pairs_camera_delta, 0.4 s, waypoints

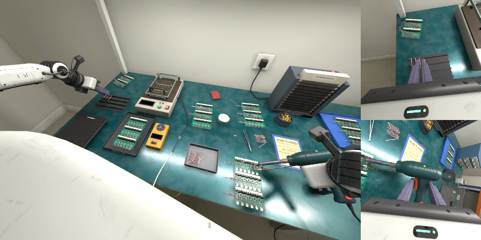R 435 154 389, 59 28 76, 80 -35 -49, 46. L -417 -154 726, 14 10 98, 97 18 -16, 7. Base. Head 27 50. Camera 519, 0 -64 -76

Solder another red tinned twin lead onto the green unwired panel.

R: position x=+0 y=+0 z=-1 rotation rx=+0.1 ry=+0.1 rz=+0.0 grip=-3 | L: position x=-5 y=+10 z=+17 rotation rx=+0.4 ry=-0.8 rz=-0.3 grip=+2 | base forward=+0 left=+0 turn_left=+0.0 | head pan=-0.2 tilt=+0.0
